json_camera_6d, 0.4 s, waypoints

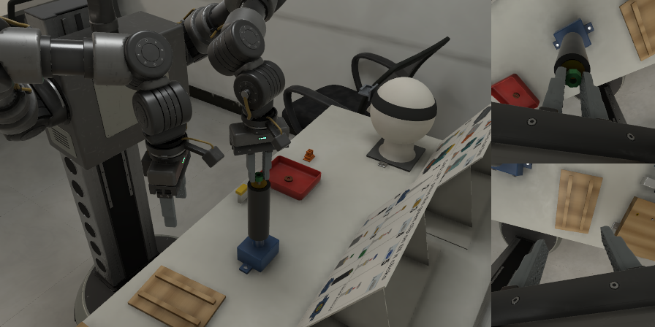R -129 78 851, 1 80 60, -11 60 -79, 68. L 27 22 966, 1 80 60, -97 15 -18, 19. Base. Camera 856, -1 -80 -60
{"right": {"position": [-0.129, 0.078, 0.851], "rotation": [0.994, 0.059, -0.096, -0.112, 0.599, -0.793], "gripper": 0.068}, "left": {"position": [0.027, 0.022, 0.966], "rotation": [0.239, 0.583, -0.776, -0.971, 0.152, -0.185], "gripper": 0.019}, "base": [0.000, 0.000, 0.000]}

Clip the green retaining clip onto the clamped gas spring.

{"right": {"position": [-0.129, 0.078, 0.851], "rotation": [0.994, 0.060, -0.095, -0.112, 0.598, -0.794], "gripper": 0.068}, "left": {"position": [0.028, 0.034, 0.975], "rotation": [0.238, 0.582, -0.777, -0.971, 0.151, -0.184], "gripper": 0.000}, "base": [0.000, 0.000, 0.000]}
